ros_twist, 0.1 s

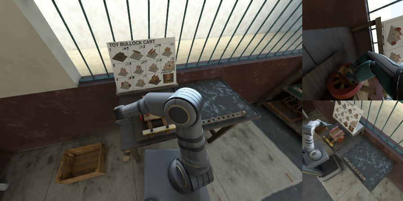R 408 244 868, 11 -45 -89, 97 24 -1, 4, tips 13 27 104, 13 51 105, 5 37 53. Base. Camera 17 157 1448, 65 -2 -76, -3 -100 0

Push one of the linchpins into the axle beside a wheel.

twist: {linear: {x: -0.002, y: -0.001, z: 0.008}, angular: {x: 0.00, y: 0.00, z: 0.00}}
gripper: {position: 0.006}
thumb: {thumb_x: 0.000, thumb_y: 0.000, thumb_z: 0.000}
index: {index_x: -0.001, index_y: 0.013, index_z: 0.001}
middle: {middle_x: 0.000, middle_y: 0.000, middle_z: 0.000}
cmd_vel: {linear: {x: 0.000, y: 0.000}, angular: {z: 0.00}}
